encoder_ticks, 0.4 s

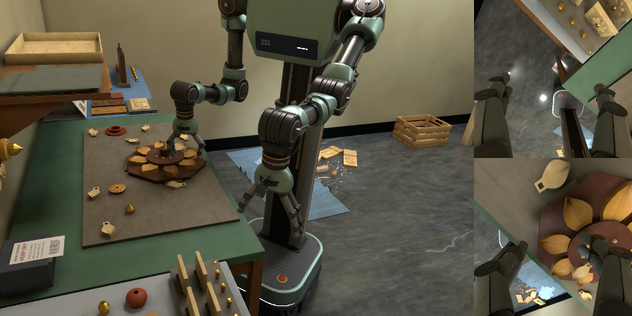R joints -5 -2 112 -3 -110 70, 369 -233 97, -6 -2 -100, 32 -95 0, 79, tips 0 -49 145, 12 47 147, -12 48 147. L joints 51 0 47 0 -98 90, 656 239 190, 0 0 -100, 0 -100 0, 126, tips 0 75 145, 12 -74 147, -12 -74 147. Torso joints 802. Base. Camera 1312 516 720, -77 -44 -47, -52 85 5
1985,2025,3325,2010,798,2845,79,0,-49,145,12,47,147,-12,48,147,2625,2047,2588,2047,932,3073,126,0,75,145,12,-74,147,-12,-74,147,802,0,0,2048

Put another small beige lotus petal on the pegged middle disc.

2120,1977,3112,1976,913,2561,80,0,-49,145,12,48,146,-12,48,147,2621,2048,2595,2047,929,3073,126,0,75,145,12,-74,147,-12,-74,147,802,0,0,2048
